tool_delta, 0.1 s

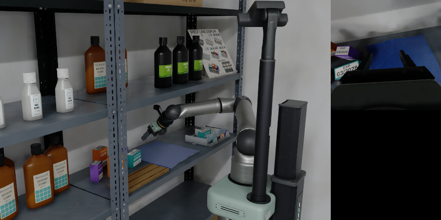R -84 584 1854, -55 69 47, 65 0 76, 78. Base. Camera 1554, 0 23 97, 100 0 0

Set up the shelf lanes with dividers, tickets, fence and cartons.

R509448509499500501500 B500500500
